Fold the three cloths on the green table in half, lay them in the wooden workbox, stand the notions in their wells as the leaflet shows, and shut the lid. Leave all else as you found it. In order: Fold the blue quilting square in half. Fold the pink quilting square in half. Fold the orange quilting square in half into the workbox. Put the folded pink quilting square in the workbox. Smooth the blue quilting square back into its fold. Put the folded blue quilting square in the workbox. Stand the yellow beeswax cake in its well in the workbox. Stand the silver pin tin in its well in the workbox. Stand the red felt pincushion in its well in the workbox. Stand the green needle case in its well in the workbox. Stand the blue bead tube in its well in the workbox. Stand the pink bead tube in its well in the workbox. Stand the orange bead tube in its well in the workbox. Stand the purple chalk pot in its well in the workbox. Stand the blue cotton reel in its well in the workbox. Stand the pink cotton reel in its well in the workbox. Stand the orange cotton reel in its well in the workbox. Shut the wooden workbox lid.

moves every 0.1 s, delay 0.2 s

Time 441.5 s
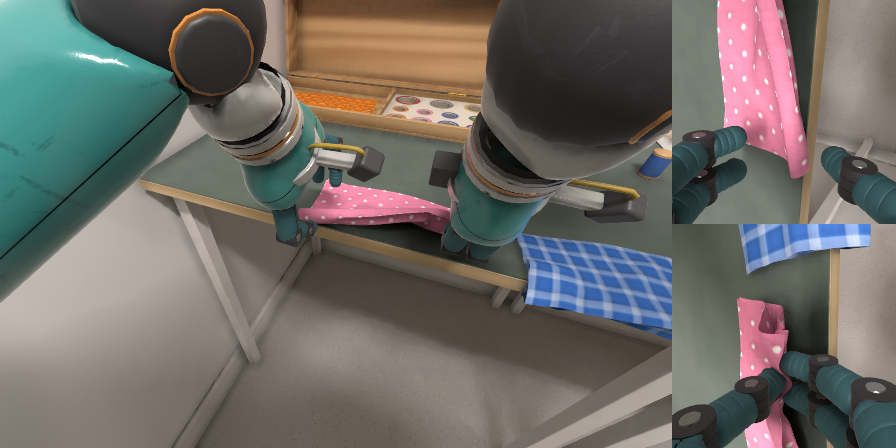C542 R529555312520584551470555422000t500493647i512506648m488506649e574456285 L491554323520583552470556423047t500533646i512468647m488468646e421539259 E510542

L505509505496500501500
L504509505497500502500
L503509505497500501500
L502509504498500501500
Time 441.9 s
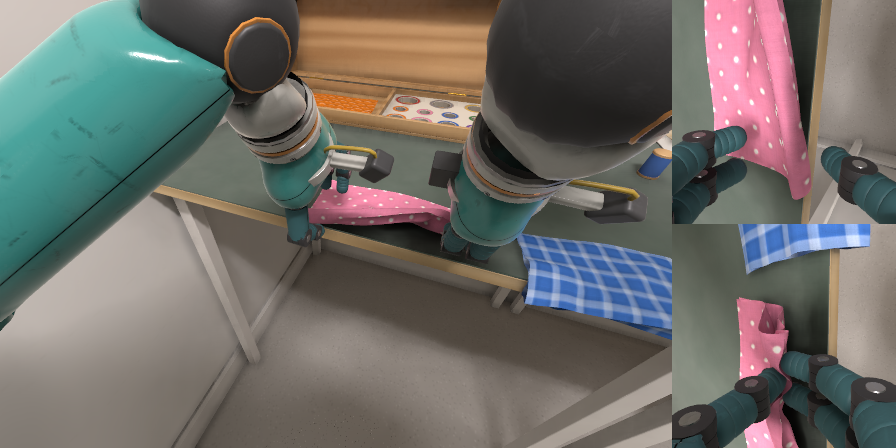C542 R529555312520584551470555422000t500493647i512506648m488506649e574456285 L493558326518586547469550419047t500533646i512468647m488468646e424538262 E510542

L502508503498500501500
L502506501
L501503501
hold
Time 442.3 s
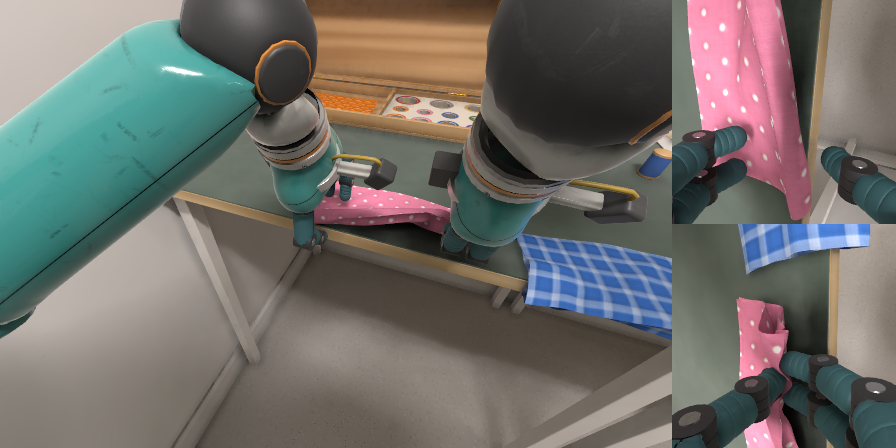C542 R529555312520584551470555422000t500493647i512506648m488506649e574456285 L494561327517588544468547418047t500533646i512468647m488468646e426538263 E510542

hold
hold
Lt500495500i500505500m500505500
hold
Lt500494500i500505500m500505500
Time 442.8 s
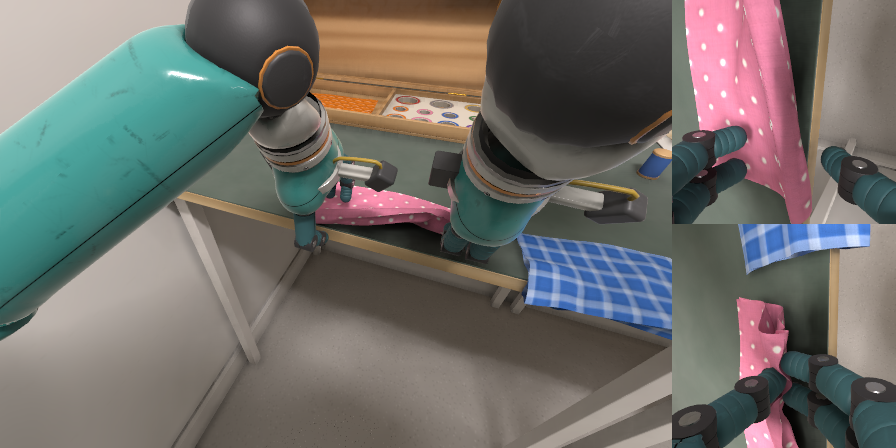C542 R529555312520584551470555422000t500493647i512506648m488506649e574456285 L494562327517588544468547418047t500532646i512468647m488468646e426538263 E510542

Lt500494500i500505500m500505500
Lt500494500i500505500m500505500
Lt500494500i500505500m500505500
Lt500494500i500506500m500505500
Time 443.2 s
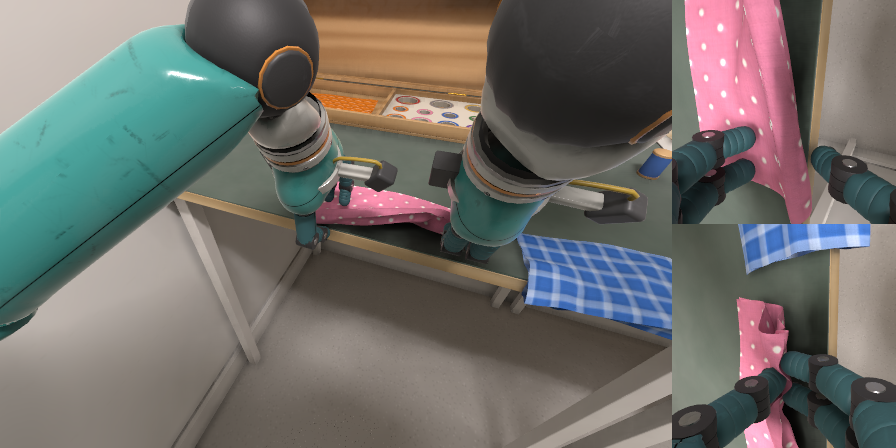C542 R529555312520584551470555422000t500493647i512506648m488506649e574456285 L494562327517588544468547418033t500525646i512475647m488475646e426538263 E510542

Lt500497500i500505500m500505500
Lt500500499i500506500m500505500
Li500506500m500505500
Li500506500m500505500
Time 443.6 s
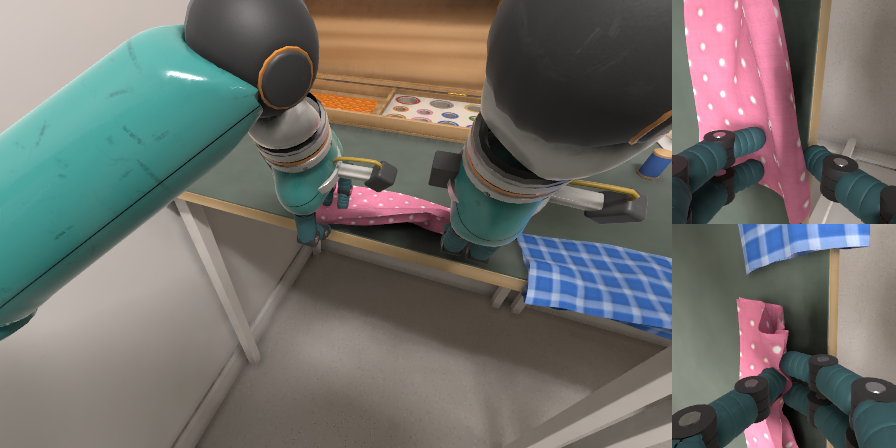C542 R529555312520584551470555422000t500493647i512506648m488506649e574456285 L494562327517588544468547418023t500521646i512481647m488481646e426538263 E510542

Li500506500m500505500
Li500506500m500505500
Lt500501500i500506500m500505500
Li500506500m500505500
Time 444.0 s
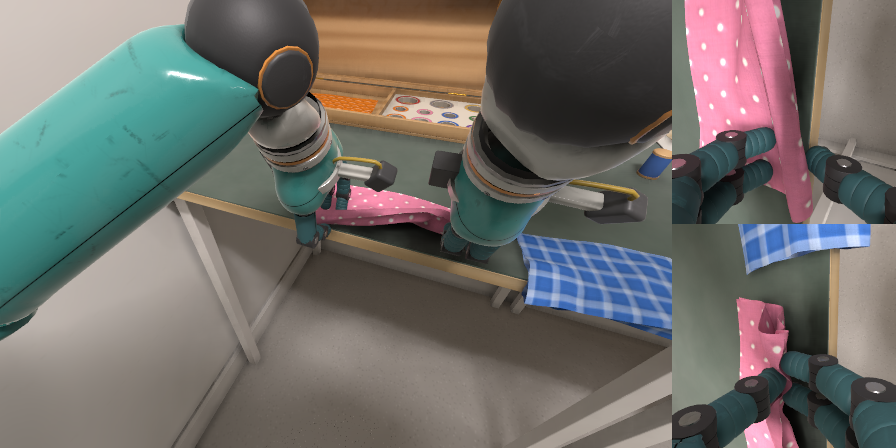C542 R529555312520584551470555422000t500493647i512506648m488506649e574456285 L494562327517588544468547418018t500522645i512488647m488486647e426538263 E510542

Li500506499m500505500
Li500506499m500505500
Li500506500m500505500
Lm500505500
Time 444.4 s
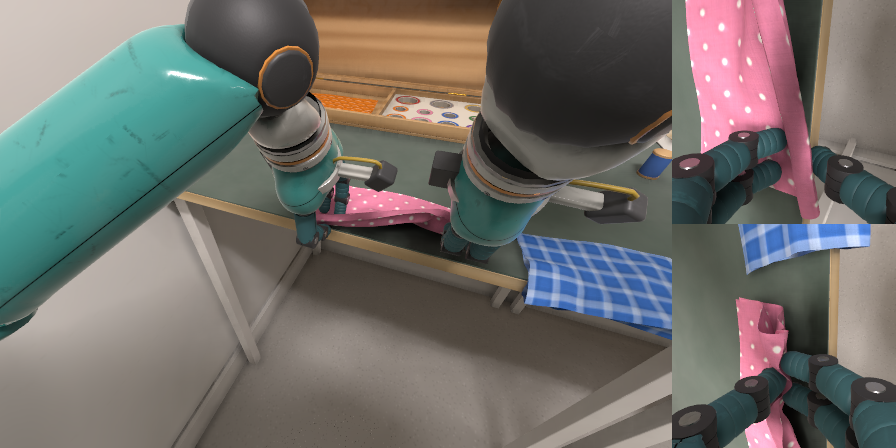C542 R529555312520584551470555422000t500493647i512506648m488506649e574456285 L494562327517588544468547418013t500523645i512495647m488492647e426538263 E510542

Lm500505500
Lt500498500i500502499m500501499
Lt500495499i500504498m500503498
Lt500491498i500506497m500505497
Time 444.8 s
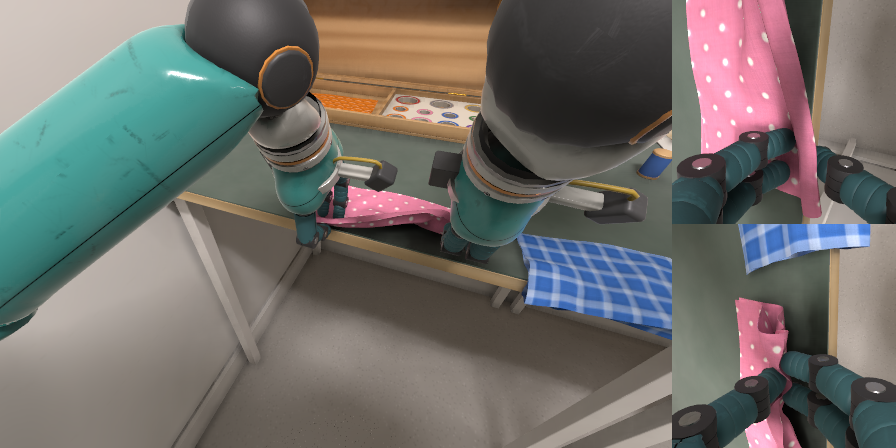C542 R529555312520584551470555422000t500493647i512506648m488506649e574456285 L494562327517588544468547418008t500523645i512499647m488497647e426538263 E510542

Lt500495499i500503499m500503499
Lt500496499i500502499
Lt500496499
Lm500501500
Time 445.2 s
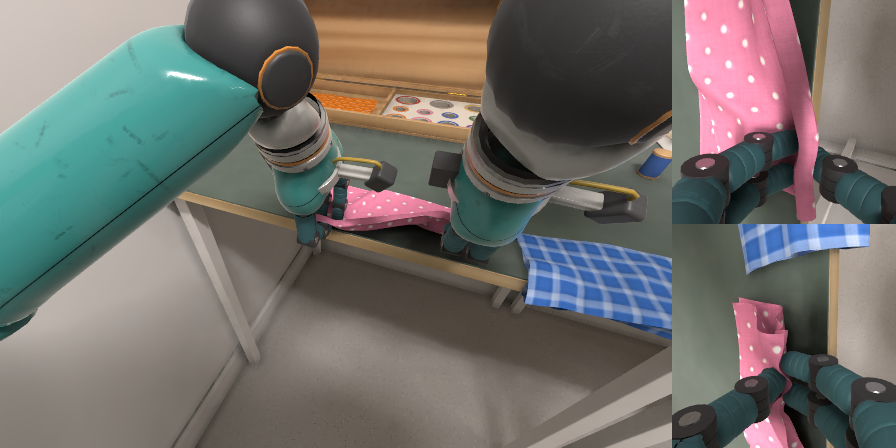C542 R529555312520584551470555422000t500493647i512506648m488506649e574456285 L494562327517588544468547418000t500519645i512503645m488501645e426538263 E510542

hold
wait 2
R502498503499500501500 L500495502
R503495506498500501500 L500490502501500499500
R503493508498500501500 L500488503t500496499m500501500
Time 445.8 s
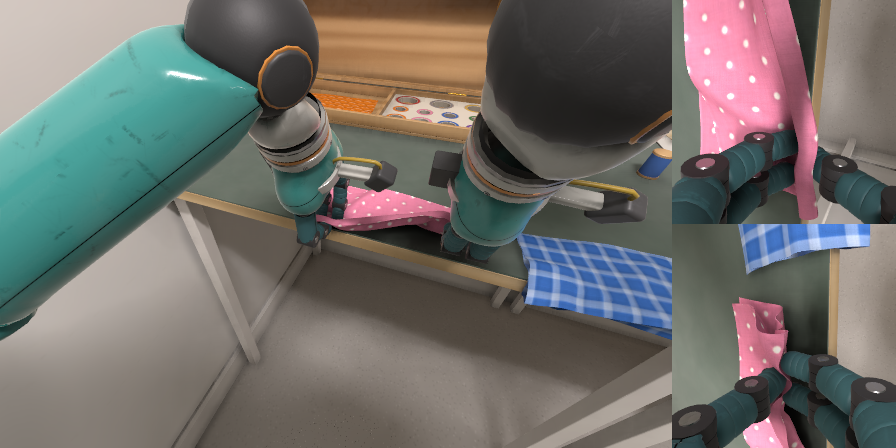C542 R529555312519584551470554422000t500493647i512506648m488506649e574456285 L494562327517588544468547418000t500519645i512503645m488501645e426538263 E510542

R503494507498500501500 L500489503501500500500t500496499i500502499m500502499
R504492509498500501500 L502487506t500495499i500503499m500503499
R505490511498500501500 L503486508501500500500t500495498
R504489511 L504485509t500494498i500504498m500504498
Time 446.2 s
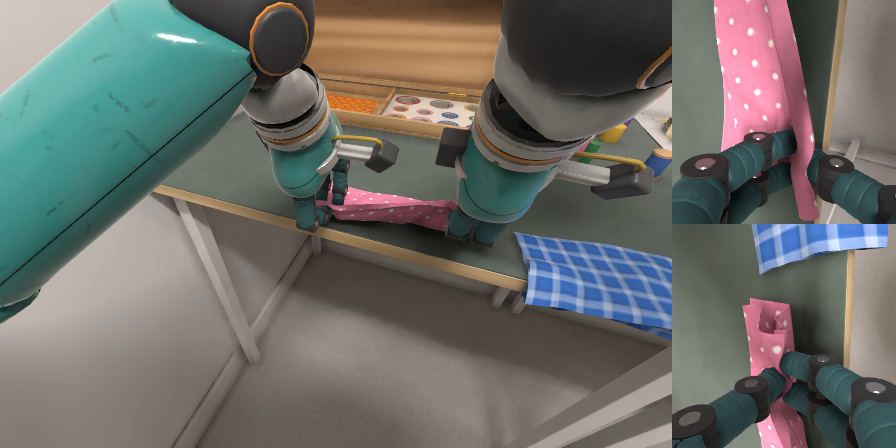C542 R531553315518586548470552420000t500493647i512506648m488506649e576453284 L494557329517587545469549418000t500517644i512503645m488501645e427537265 E510542

R504489509 L504485510501500499500
R504487510 L504485511
R503486511 L503485512
R503486512 L504484513
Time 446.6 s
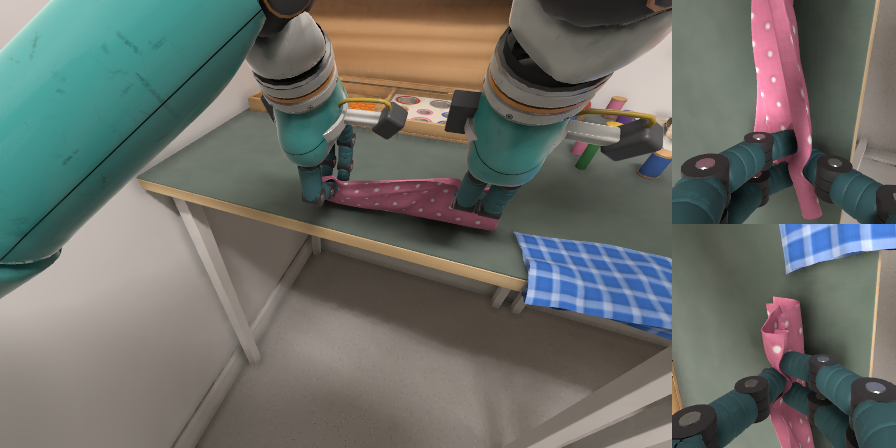C542 R533548320518586547469550419000t500493647i512506648m488506649e579449283 L496550333518587546469550419000t500516644i512503645m488502645e429534269 E510542

R504485512 L504483514m500504499
R504485512 L505482515
R503485513 L505481516
R502485513499501500500 L504481516
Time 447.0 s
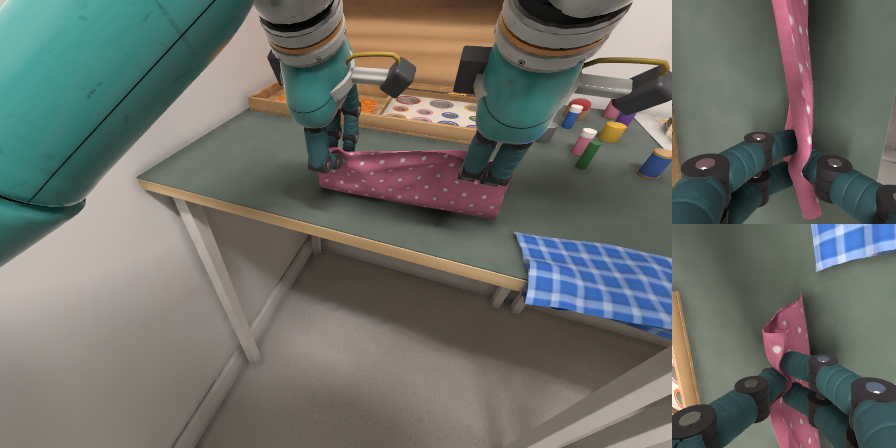C542 R534542325518586547469550419000t500493647i512506648m488506649e580445281 L498543338518587546469550419000t500516644i512503645m488502645e432531274 E510542

R499486513 L503482516m500504498
R494488514500503500500 L499484517500501500500
R489490515500504500500 L495487519500502500500
R487492516499504500500 L491490521499503501500
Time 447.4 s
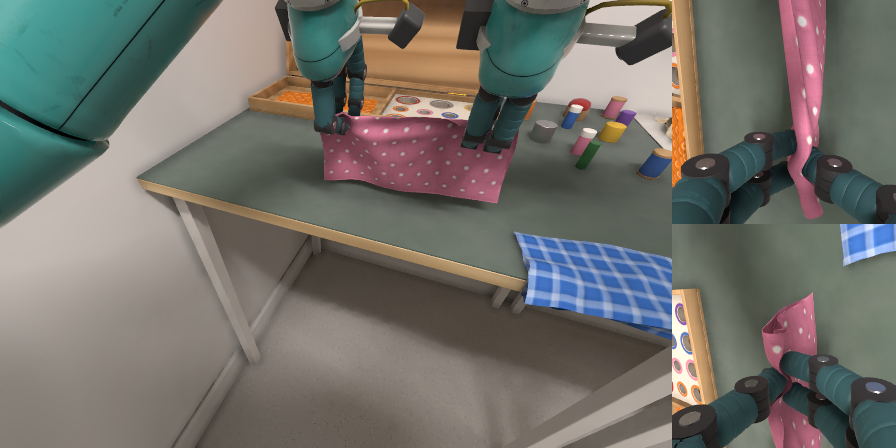C542 R534535331518587546468550419000t500493647i512506648m488506649e580441280 L499535345518587546469550419000t500516644i512503645m488502645e436525281 E510542

R487493515499504500500e483498505 L490491521499504501500
R488492515500504501500e483498504 L489492522499505500500
R487492515500504501500 L489492521499505500500
R487492514499504501500 L489492521500504500500
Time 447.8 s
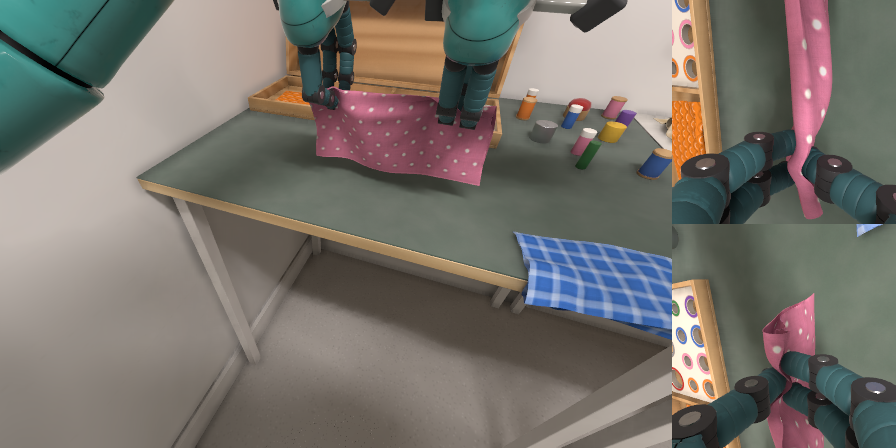C542 R529532337521587544463549421000t500493647i512506648m488506649e574440282 L496531354520587544464549420000t500516644i512503645m488502645e435520286 E510542

R488494513499504500500 L490493520500504500500
R489493514500504500500 L491492519499504500500
R489493514500503501500 L491492518499504501500
R490493513499503501500 L491494517499504501500
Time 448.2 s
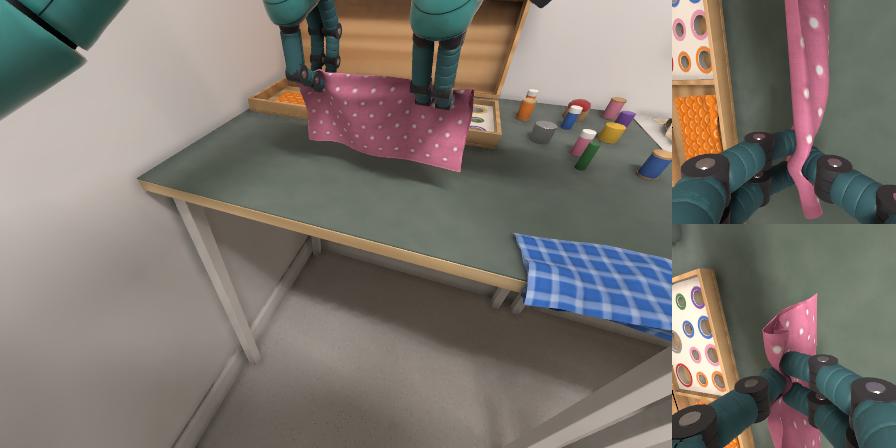C542 R524529343523588542458547423000t500493647i512506648m488506649e567441284 L491528363523588542459548422000t500516644i512503645m488502645e433515291 E510542

R491494511499503500500 L492494516500503500500
R490494511500503500500 L492493515500503500500
R490494511500503500500 L492494514499503500500
R492495509500503500500 L493494514500503500500
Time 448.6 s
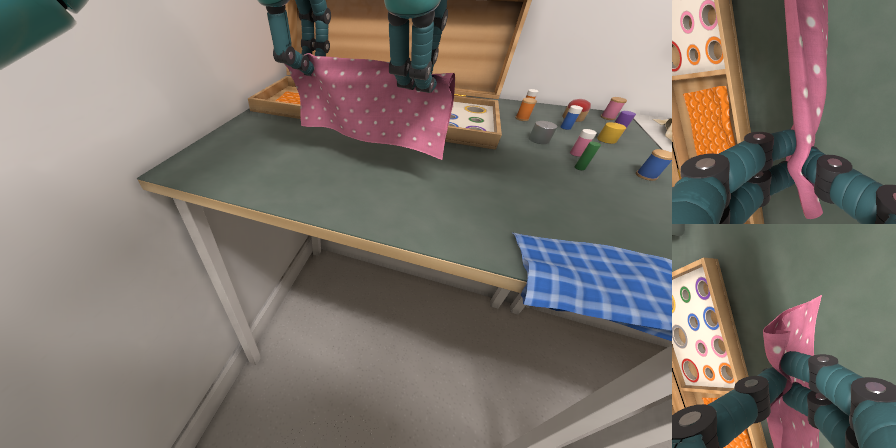C542 R519527348524589540454546424000t500493647i512506648m488506649e561443285 L488526370524588540454547424000t500516644i512503645m488502645e432509294 E510542

R493496508500502500500 L494495513500502500500
R494496507500502500500 L494495511500502500500
R494496507500502501500 L495496510500502500500
L497498506
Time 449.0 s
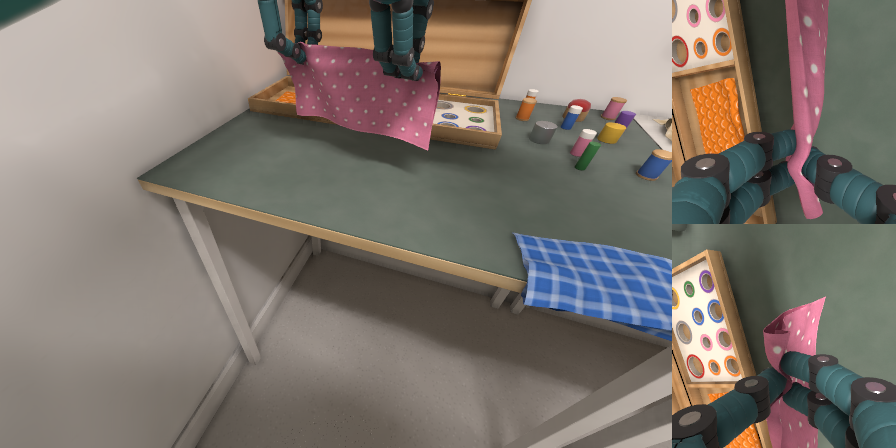C542 R516525352525589538451546426000t500493647i512506648m488506649e556445286 L485523376526589538451546426000t500516644i512503645m488502645e432505297 E510542

hold
R500500500
hold
hold
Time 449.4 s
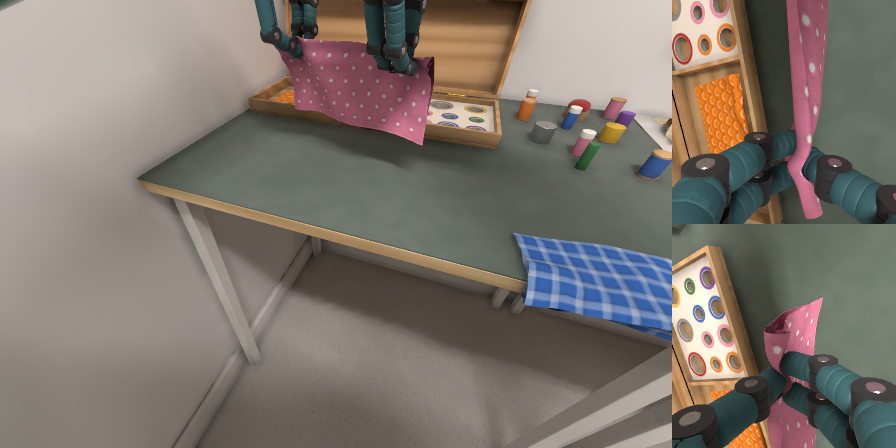C542 R515524354525589538450545426000t500493647i512506648m488506649e554445287 L484522378526589538450546427000t500516644i512503645m488502645e432502299 E510542

hold
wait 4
B502499501
B510497505
B521494512
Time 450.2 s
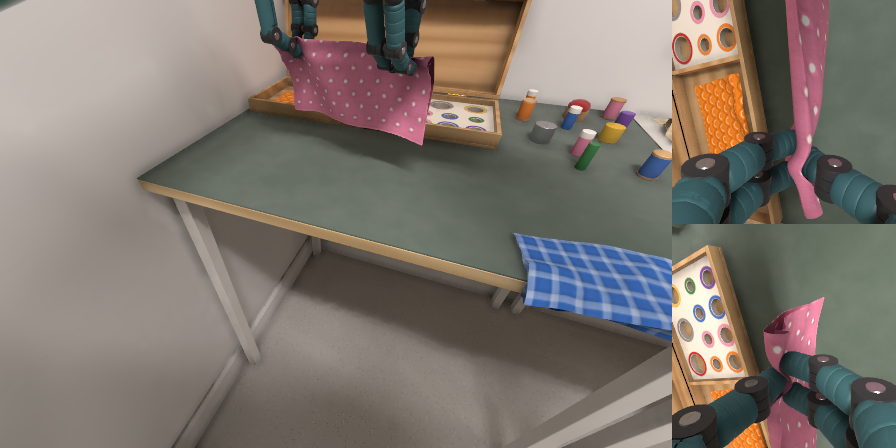C542 R515524354525589538450546427000t500493647i512506648m488506649e554445287 L484522378526589538450546427000t500516644i512503645m488502645e432502299 E510542

R501502503499500500500 B534490519
L501503503499500501500 B545487525
B554485530
L501501502 B559484533
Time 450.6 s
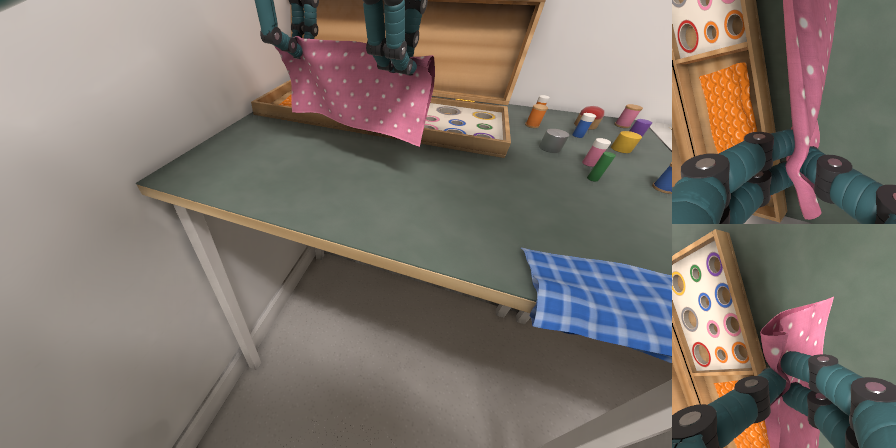C542 R519522351525589538450546426000t500493647i512506648m488506649e559444285 L488520375526589538451546426000t500516644i512503645m488502645e437501296 E510542

B561483534
B561483534
B557484532
B551486529
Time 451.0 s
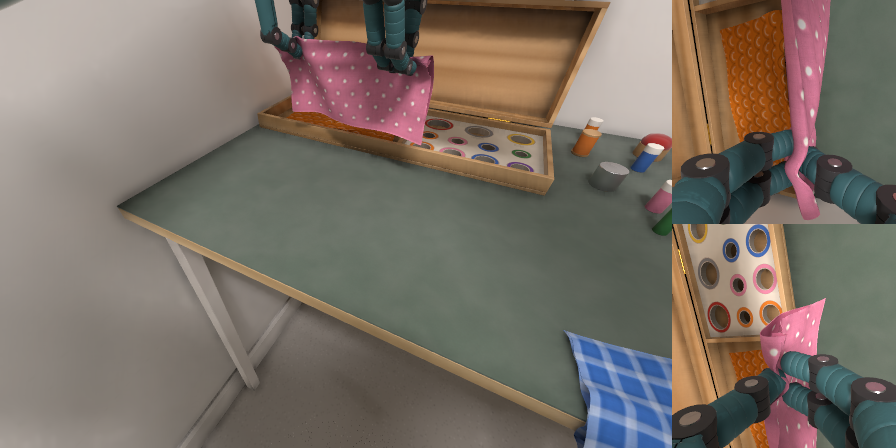C542 R519520353525589538450545426000t500493647i512506648m488506649e559441286 L488518376525589538450545426000t500516644i512503645m488502645e437498297 E510542

B543488524
B532491519
B519494512
B507497504
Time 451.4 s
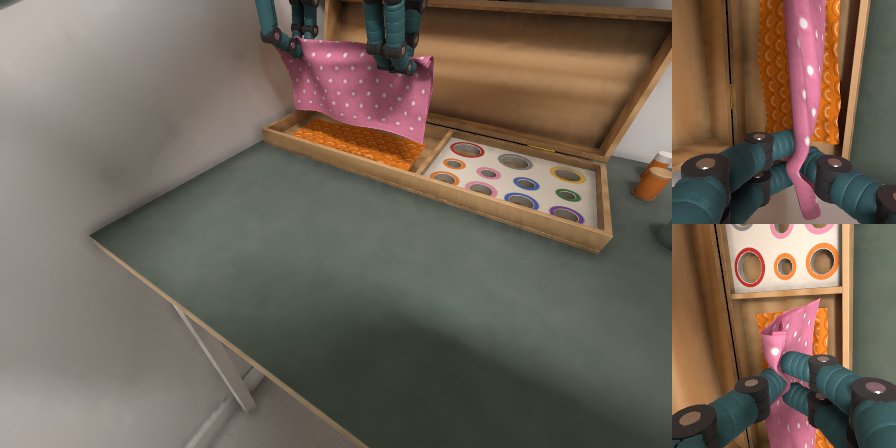C542 R519524352525589537450545426000t500493647i512506648m488506649e558445285 L488522376525589537450545426000t500516644i512503645m488502645e436501297 E510542

hold
hold
hold
hold
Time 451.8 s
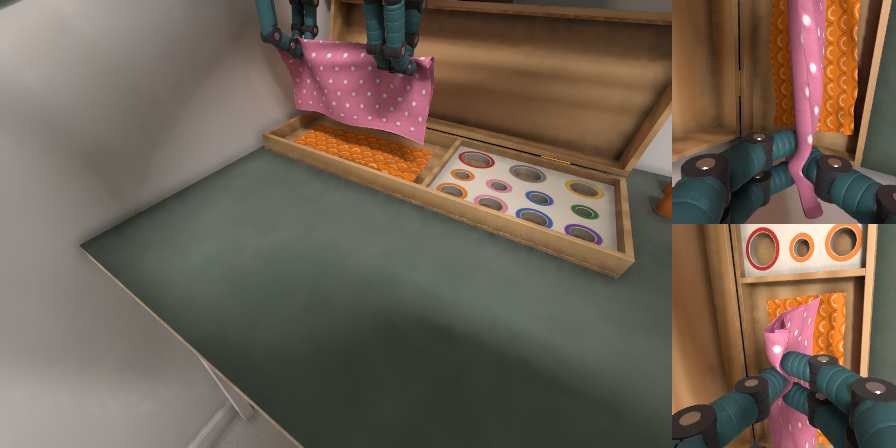C542 R516522349525589537450545426000t500493647i512506648m488506649e555444282 L486521373526589537450545426000t500516644i512503645m488502645e433500294 E510542

hold
hold
hold
hold
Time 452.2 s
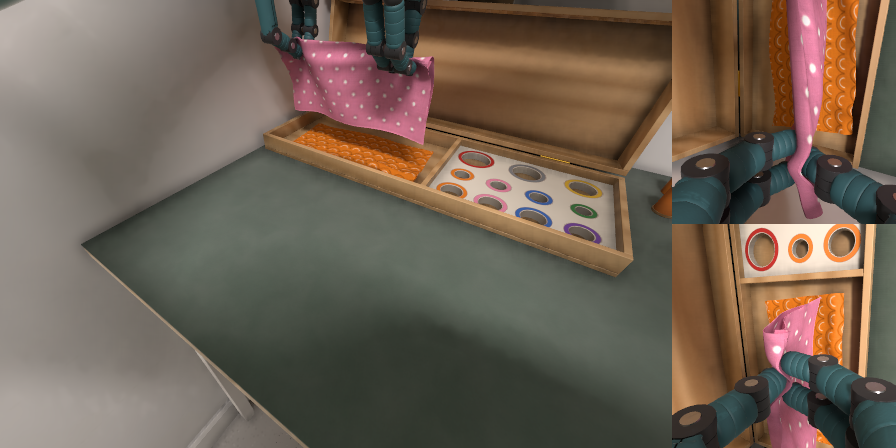C542 R516522350525589537450545426000t500493647i512506648m488506649e555444282 L486521373525589537450545426000t500516644i512503645m488502645e433500294 E510542

hold
hold
hold
hold
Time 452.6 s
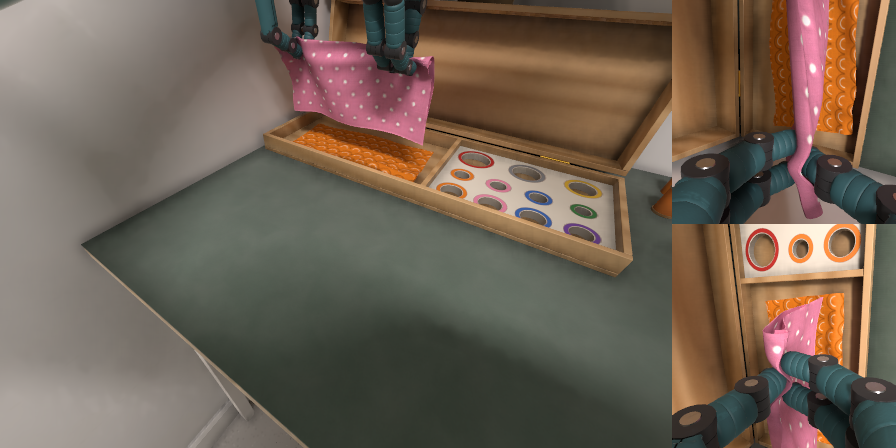C542 R516522350525589537450545426000t500493647i512506648m488506649e555444282 L486521373525589537450545426000t500516644i512503645m488502645e434500295 E510542

R502501503 L502501503
R504501506501500499500 L503502506501500499500
R505502509502500499500 L505502509502500499500
R505502510502500499500 L505502510502500499500
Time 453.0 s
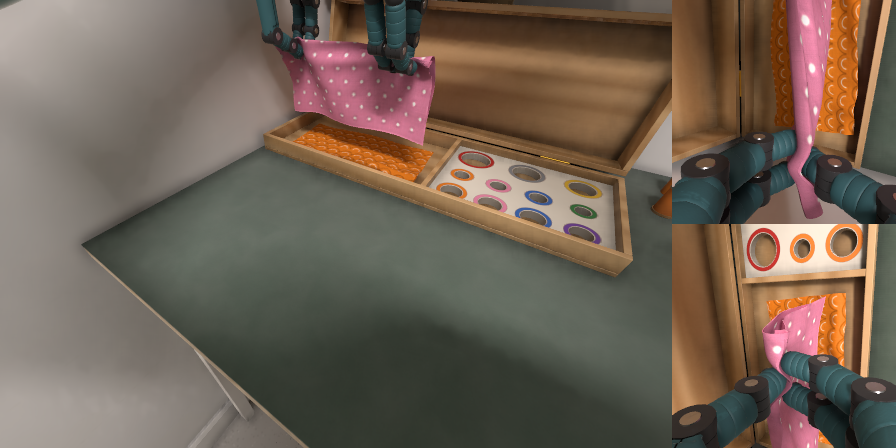C542 R517523350525589538450545426000t500493647i512506648m488506649e555444283 L486521374526589538450545426000t500516644i512503645m488502645e434500295 E510542

R506502510502500498500 L506502511502500499500
R507502511502500498500 L506502512503500498500
R507502512503500498500 L506503512503500498500
R507503512 L506503513502500498500
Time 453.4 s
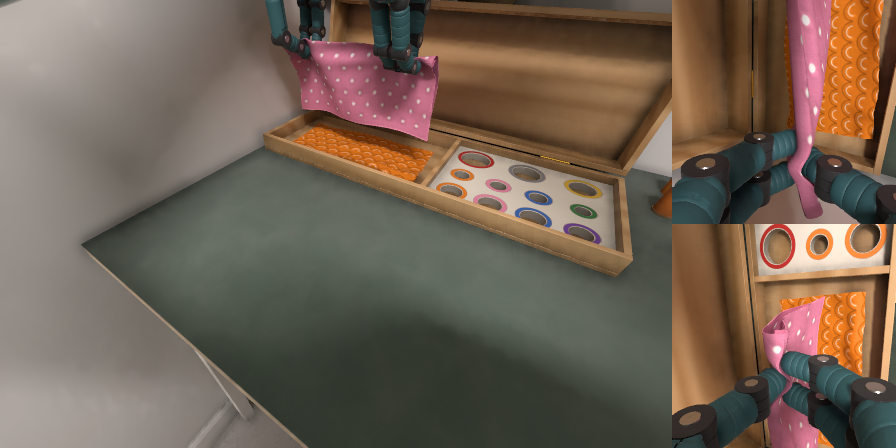C542 R519523355527587540451549428000t500493647i512506648m488506649e554446283 L489522379527587540451549428000t500516644i512503645m488502645e436499295 E510542

R507503512503500498500 L507502513502500499500
R508503514503500498500 L507502513503500499500
R508503515503500498500 L507504514503500498500
R509503516503500498500 L508504516503500498500
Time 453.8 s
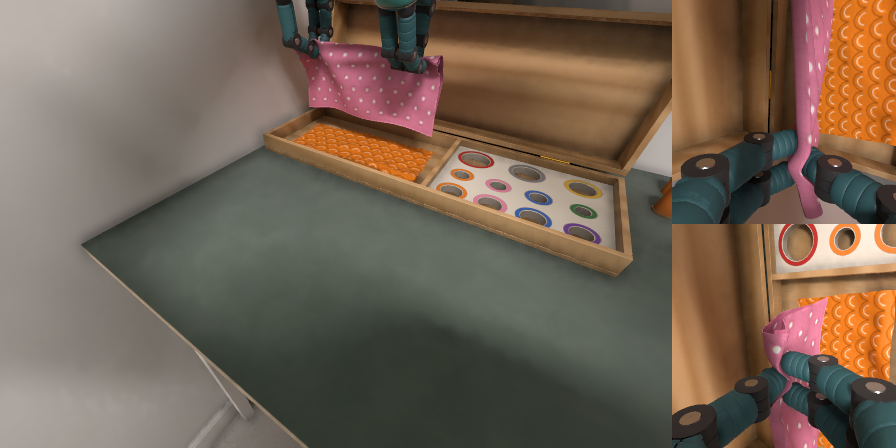C542 R522525360530585544452553430000t500493647i512506648m488506649e553449283 L492523384529585543452552429000t500516644i512503645m488502645e439496297 E510542

R509505515503500498500 L508504516503500498500
R509506515503500498500 L509505515504500498500
R509508514504500498500 L508508514504500498500
R509510514504500498500 L509510514503500498500
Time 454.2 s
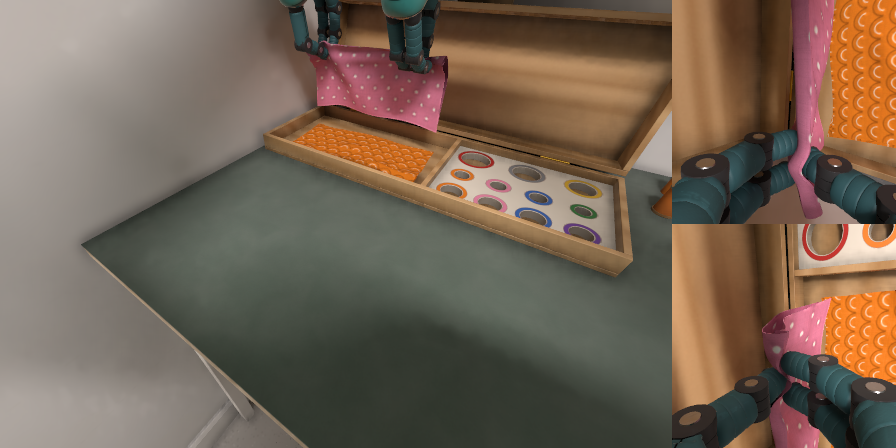C542 R526527367532582547454557432000t500493647i512506648m488506649e551453284 L495525391532583546453556432000t500516644i512503645m488502645e444493298 E510542

R509512514503500498500 L509512514503500498500
R510512514503500497500 L509512514504500498500
R507513511503499498500 L507513511503500498500
R505513508502500499500 L506513508502500498500
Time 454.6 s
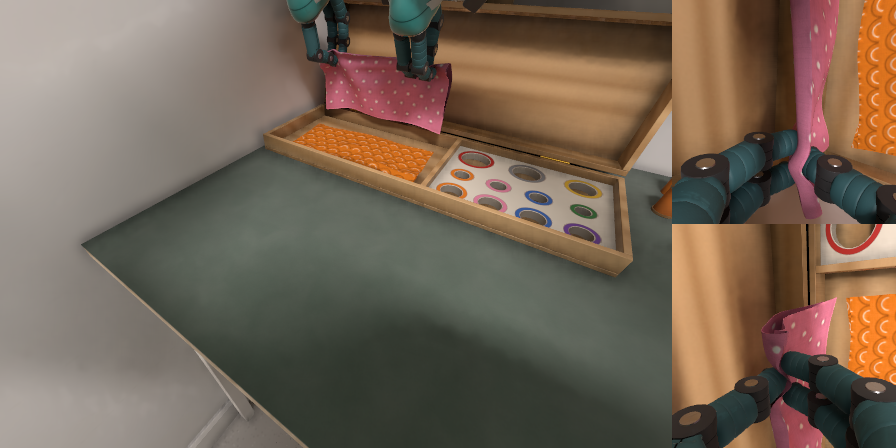C542 R530531373535579550455561435000t500493647i512506648m488506649e549459284 L499529397534579550455561435000t500516644i512503645m488502645e449488299 E510542

R502515502500500500500 L502515503500500500500
R498517497498500501500 L498518498498500502500
R495516494497500503500 L495517494496500503500
R494516491496500504500 L494516491495500503500
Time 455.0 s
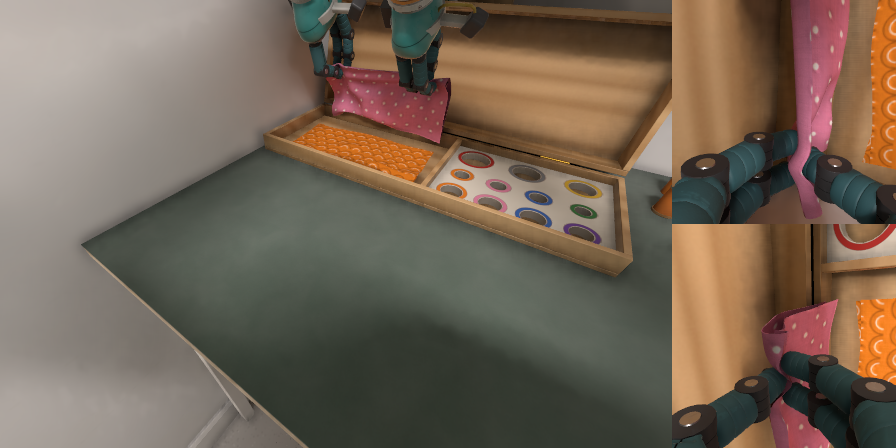C542 R532537375535578551456562435000t500493647i512506648m488506649e546466284 L501536400535578551456562435000t500516644i512503645m488502645e456482299 E510542

R494516490495500504500 L493516490495500504500e497510498
R493515489494500503500e497504499 L493516489495500504500e494515498
R492514489495500503500e497503499 L492514489495499503500
R492512489496500503500e499503499 L492512489496499503500
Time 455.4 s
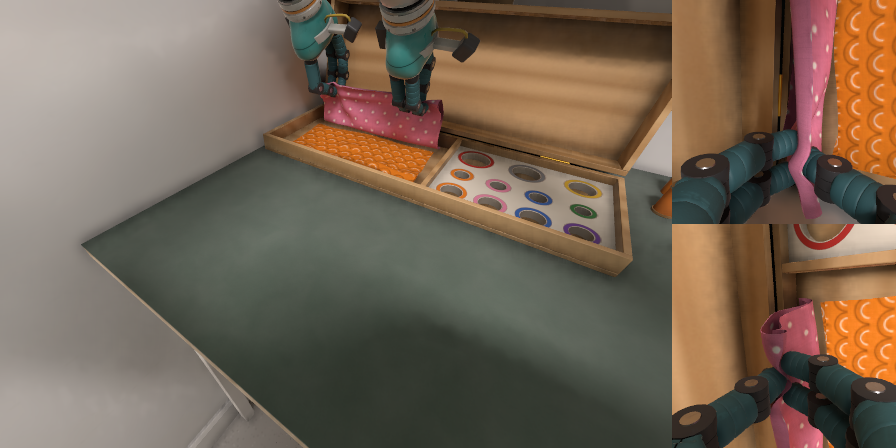C542 R529544371531583546453556432000t500493647i512506648m488506649e546469283 L498543396531583546453556432000t500516644i512503645m488502645e457481299 E510542

R492514488495500503500e501504500 L492513488496500503500e490518497
R492513488495500503500 L492513489496500503500
R492512489496500503500 L492512490496500502500
R493510490497500502500 L493510491496500502500
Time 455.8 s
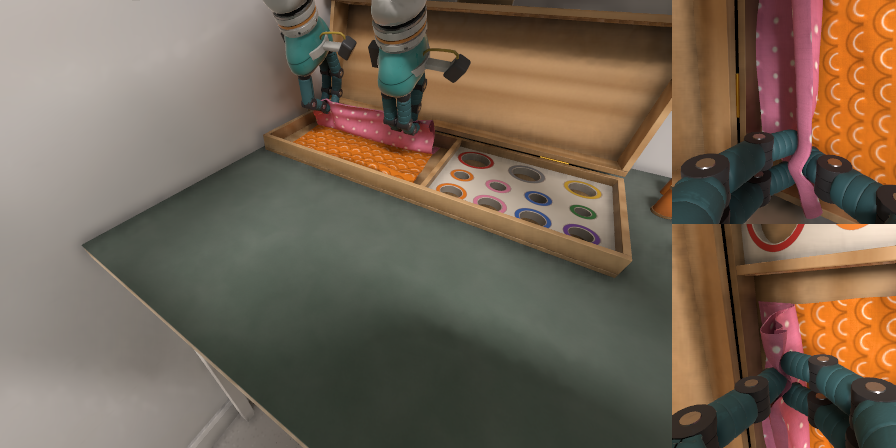C542 R526550366528587540451549428000t500493647i512506648m488506649e545471283 L495549391527587541451549428000t500516644i512503645m488502645e453488298 E510542

R494509490497500502500 L494509490496500502500
R494508490496500502500 L494508489496500503500
R494507491496500503500 L493508489496500503500
R493506491496500503500 L493506490497500502500
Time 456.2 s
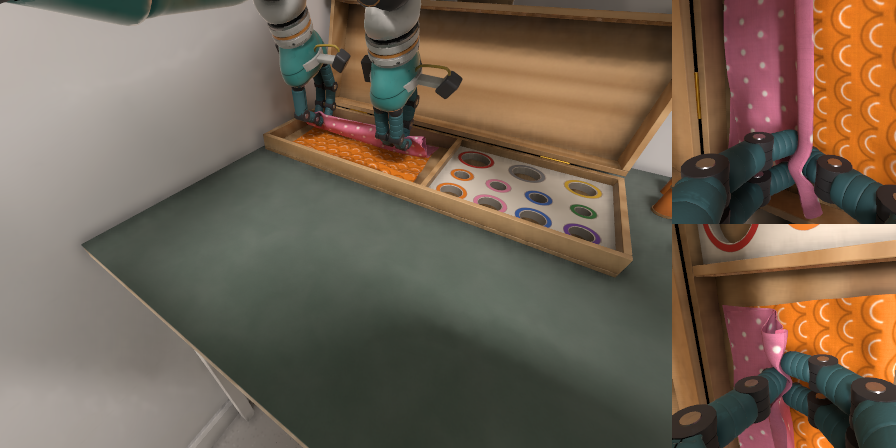C542 R522554362524590536449543426000t500493647i512506648m488506649e546472283 L492553387524590536449543425000t500516644i512503645m488502645e451493297 E510542

R494505491497500503500 L493506491497500502500
R494505491497500502500 L494506492497500502500
R495504492497500502500 L495505493497500502500
R495504494497500502500 L495504494497500502500
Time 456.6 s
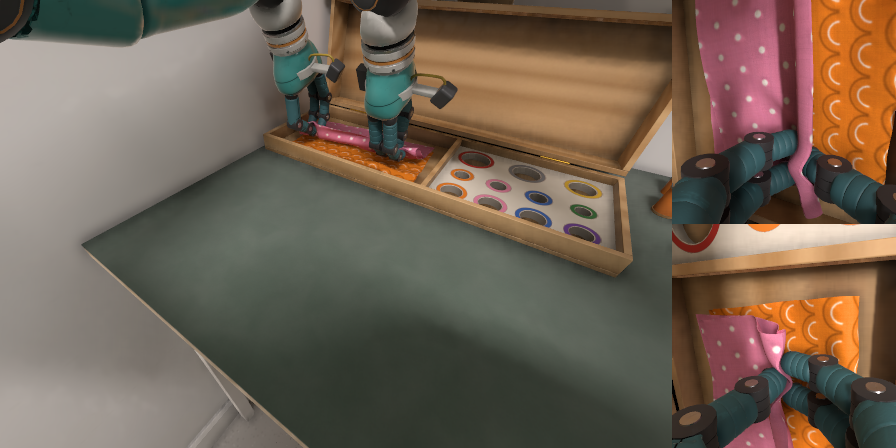C542 R520557358521593531448537423000t500493647i512506648m488506649e547473283 L489556382521593531448538423000t500516644i512503645m488502645e448497295 E510542

R498502497 L497501496
hold
hold
R500500500
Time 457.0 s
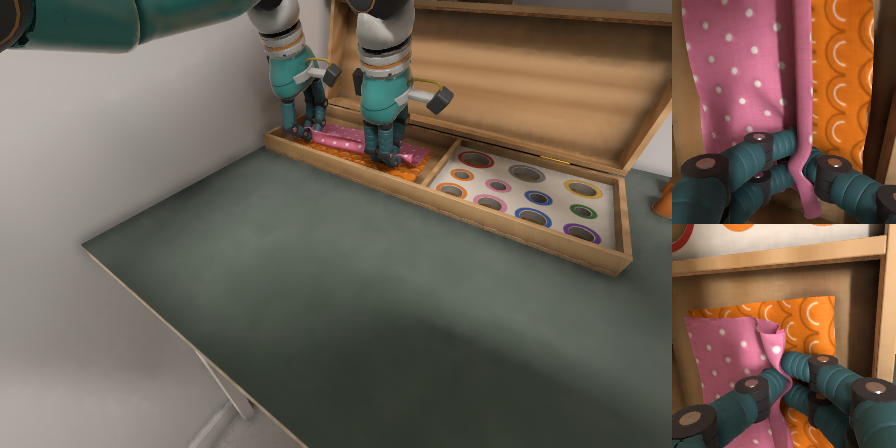C542 R518558355519594528447534422000t500493647i512506648m488506649e547474283 L487557380519594528447534422000t500516644i512503645m488502645e447498295 E510542

Rt500513494i500491496
R500500499t500506496i500497497m500495496 Lt500498499i500497500m500497500
R500499499t500493498i500508499m500507498 L500499499t500504500i500484501m500484501
Rt500485498i500515499m500515498 L499499498t500508501i500482501m500478501
R499498499t500483499i500516500m500516499 L498499497i500480501m500480501
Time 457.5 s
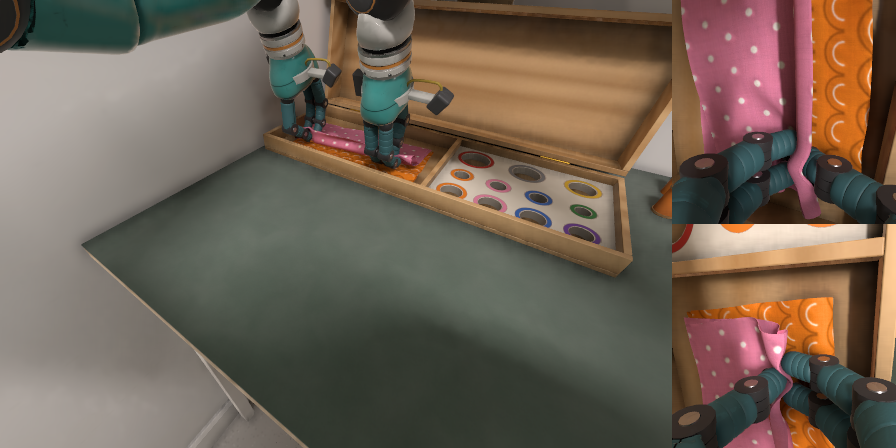C542 R518558355519594528447534422000t500492647i512507647m488507648e547474283 L487557380519594528447534422000t500515644i512501645m488501645e446499295 E510542

Rt500489500i500511500m500512500 L498499497i500486501m500487501
R499498499i500505500m500505500 L498498497i500491501
R499498499i500501500 L498498497m500497500
R499497499 L499498497i500498500
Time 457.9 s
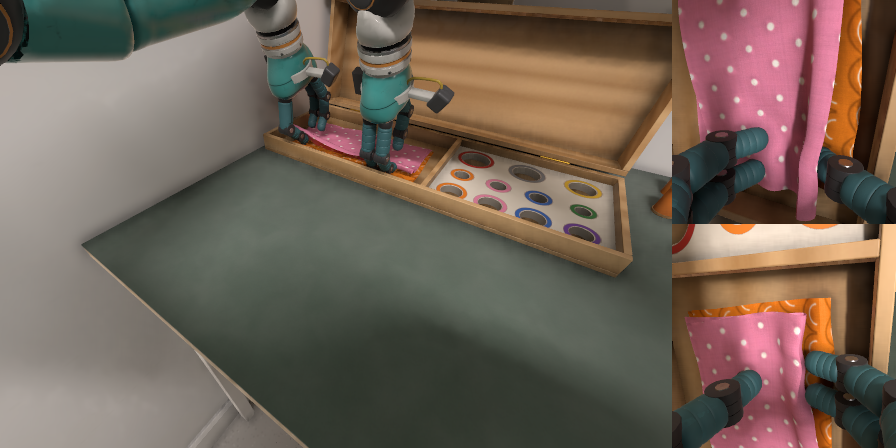C542 R518557355519594528447534422029t500477645i512522647m488522647e547473283 L487556379519594528447534422026t500523645i512480646m488479647e445500294 E510542

R499498499 L499498498
R499497499 L499497499
R499496498 L499495499
R499494498 L500493498
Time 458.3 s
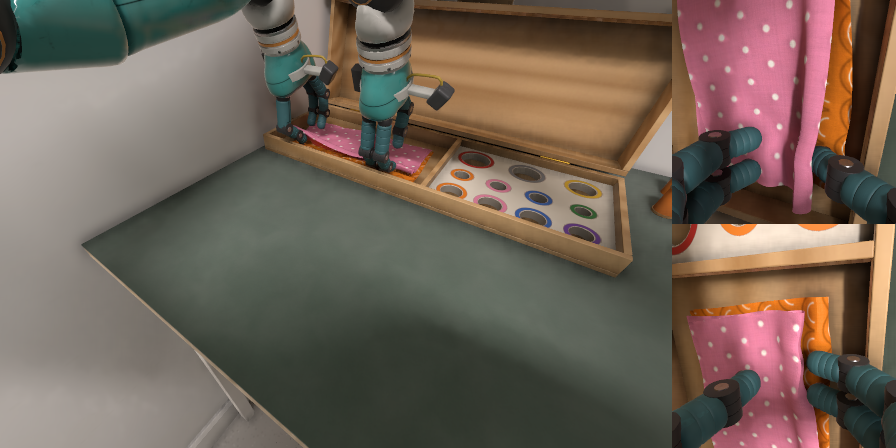C542 R517556354519594528447534422029t500476645i512522647m488522647e548472283 L486556378519594528447534422029t500523645i512478647m488478647e443502293 E510542

R499492498 L499491497
R498489498 L499490496
R497487497 L499488496
R497487496 L499487496
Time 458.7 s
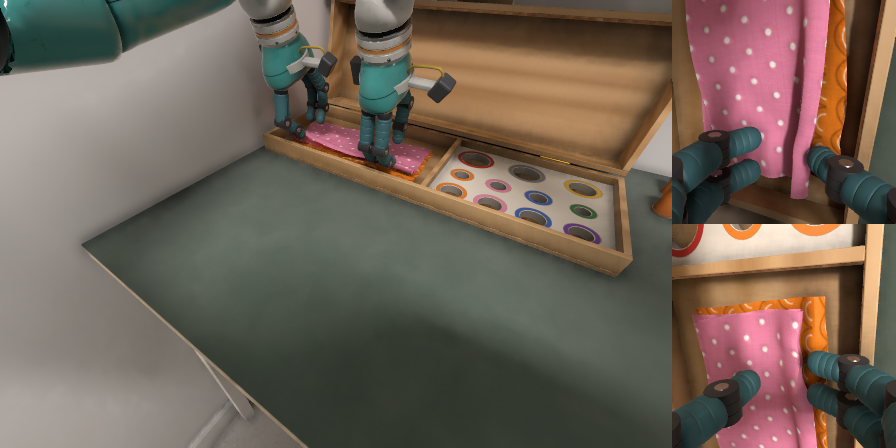C542 R517553354519594528447534422029t500476645i512522647m488522647e549470283 L486552377519594529447534422029t500523645i512478647m488478647e442503293 E510542

R498487496e502486501 L499487496
R498488496e502487501 L499488495
R498490497 L499490496
R498493498 L499493498
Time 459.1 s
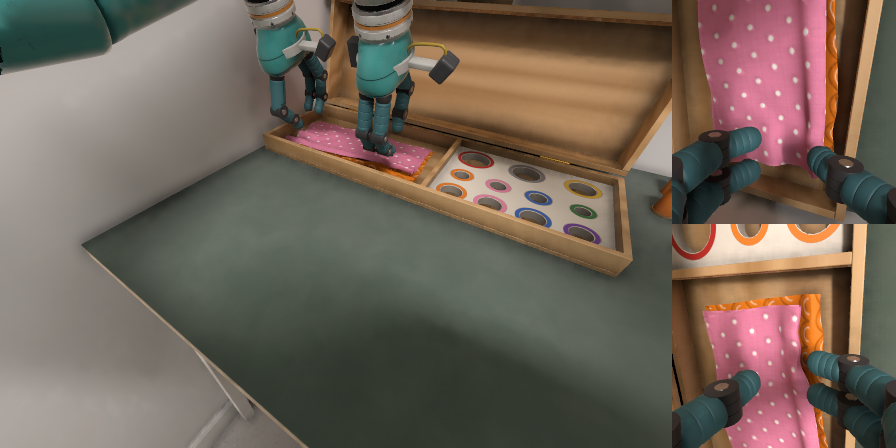C542 R516547352519594528447534422029t500476645i512522647m488522647e551465284 L485547375519594529447534422029t500523645i512478647m488478647e440503293 E510542

L499496500
R500499499
hold
hold
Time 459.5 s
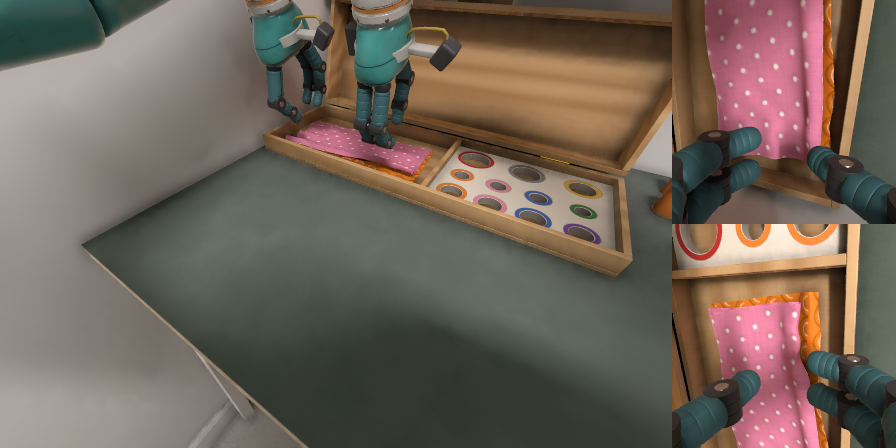C542 R515545351519594528447534422029t500476645i512522647m488522647e551462284 L485544374519594528447534422029t500523645i512478647m488478647e438504293 E510542

B499500499
B494499493
B483498480
B471496465
L501497496 B459495452
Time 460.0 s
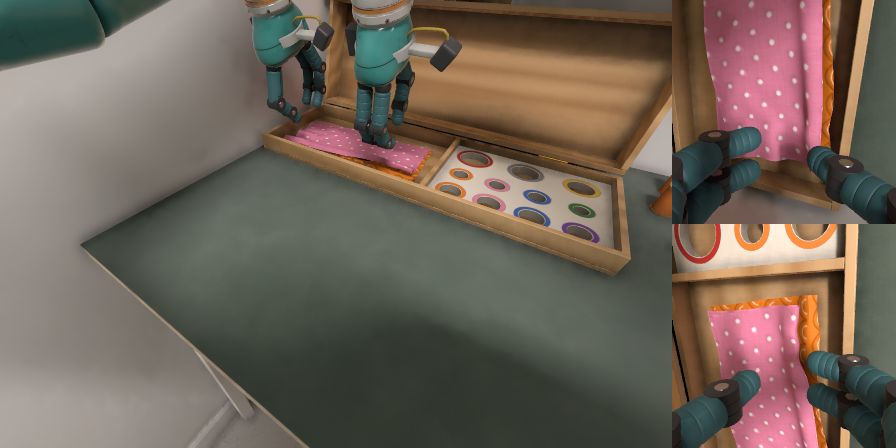C542 R516545351519594528447534422029t500476645i512522647m488522647e552462283 L485545374519594528447534422029t500523645i512478647m488478647e439504292 E510542

B449494442
B443494434
B439494428
B436494425
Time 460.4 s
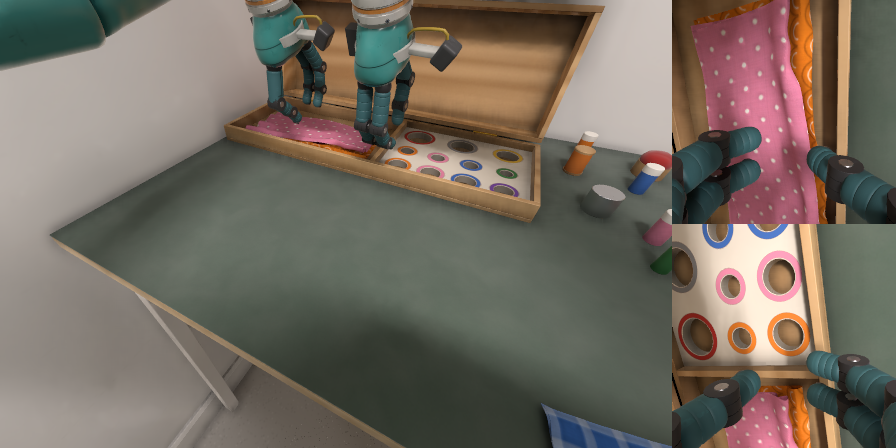C543 R523545347520594528445534424029t500476645i512522647m488522647e557462279 L493544371520594528445534424029t500523645i512478647m488478647e445503291 E510542

B437494425
B441495430
B446495436
B454495446
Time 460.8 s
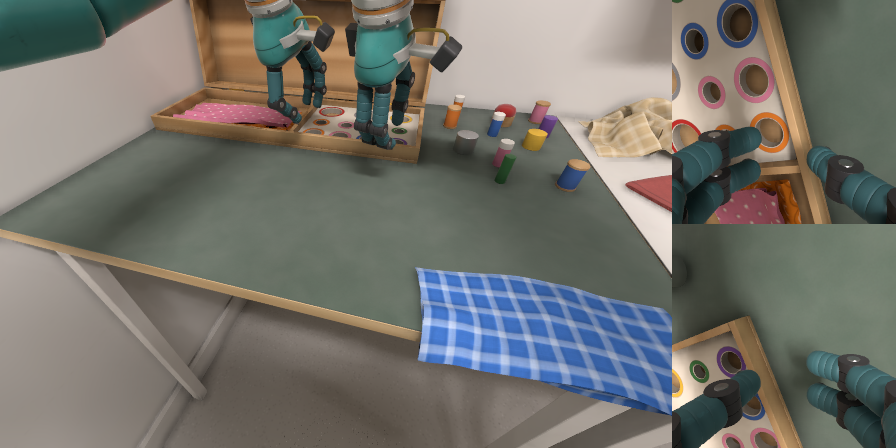C542 R525544349520594528444534424029t500476645i512522647m488522647e558461280 L495543373520594527444534424029t500523645i512478647m488478647e446503294 E510542

B464496457
B475497470
B487498484
hold
